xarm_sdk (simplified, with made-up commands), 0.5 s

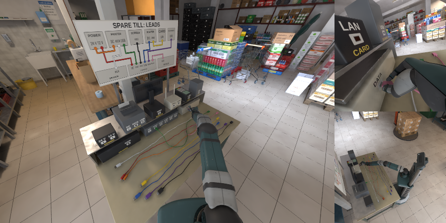R 919 -112 53, 71 44 -54, 53 -85 1, 0, tips 15 34 124, 16 60 125, 6 38 71. Base. Head -3 39. Camera 25 169 769, 77 -4 -63, -5 -100 0
arm.set_servo_cartesian([919.4, -111.8, 52.9, 178.8, -57.2, 33.2])
arm.set_gripper_position(0)
arm.move_thumb(15.0, 34.1, 124.0)
arm.move_index(16.3, 59.5, 125.1)
arm.move_middle(6.0, 38.1, 70.6)
base.move(0.0, 0.0, 0.0)
head.move(-3.0, 39.4)

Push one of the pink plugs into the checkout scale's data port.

arm.set_servo_cartesian([917.8, -108.8, 50.1, 178.8, -57.2, 33.1])
arm.move_thumb(18.2, 60.0, 113.7)
arm.move_index(20.5, 33.9, 113.4)
arm.move_middle(5.9, 38.2, 70.9)
base.move(-0.2, 0.0, -0.1)
